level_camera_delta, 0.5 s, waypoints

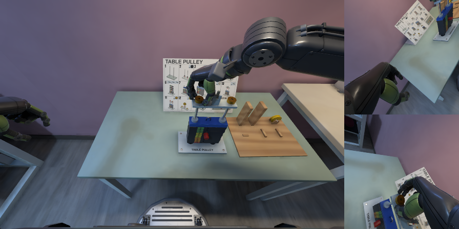R 90 288 325, 1 100 0, -65 1 76, 31, tips 14 23 124, 24 70 125, 6 70 125, -10 40 63, -22 40 57. L -395 309 213, 1 100 0, -43 1 -90, 23, tips 15 -20 125, 15 -74 125, 6 -43 74, -10 -40 66, -21 -39 60. Base. Head 0 49. Camera 585, 0 75 66, 100 0 0

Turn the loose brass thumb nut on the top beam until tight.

R501500501500448501491t501502500i500494500m500493500r500500503l501499503 L500500500500500500499t500500500i500499500m500500500r500500499l500500500 B500500500
